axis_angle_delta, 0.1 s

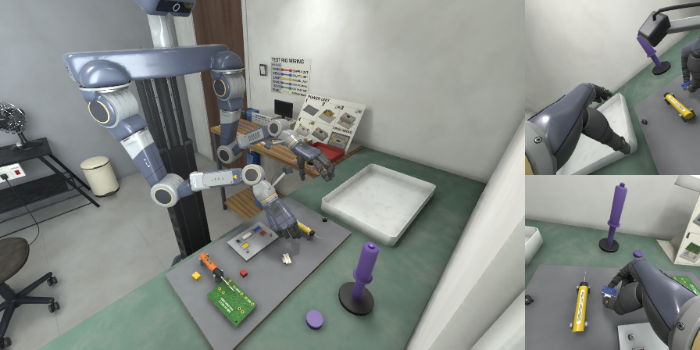R 550 90 66, 20 36 -91, 92 -39 4, 10, tips 15 27 125, 16 60 126, 6 44 67, -10 41 60, -22 41 54. L 482 270 170, 41 5 -91, -91 2 -41, 96, tips 15 12 123, 21 -106 124, 4 -106 125, -13 -107 122, -28 -104 102. Base. Camera 897 -364 631, -63 58 -52, 68 73 -2

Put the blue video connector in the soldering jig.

right position: -4.4 -2.3 1.2; rotation: -0.02 0.07 1.00 8.0; gripper: 0.0; thumb: 0.0 0.6 -0.1; index: 0.1 -0.6 -0.2; middle: 0.0 0.0 0.1; ring: 0.0 -0.1 0.0; little: 0.0 0.0 0.1
left position: 0.0 0.0 0.0; rotation: 0.94 0.11 0.32 0.1
base: 0.0 0.0 0.0
